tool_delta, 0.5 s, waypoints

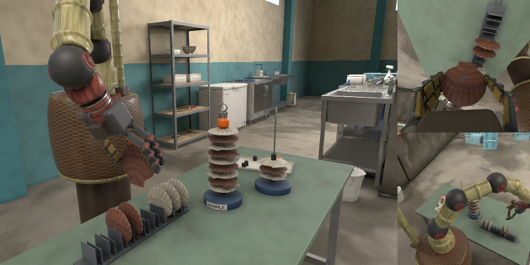R -151 242 675, 34 86 39, -88 16 44, 103. Base. Camera 490, 0 24 97, 100 2 0

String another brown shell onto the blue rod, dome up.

R376346540474551473491 B500500500
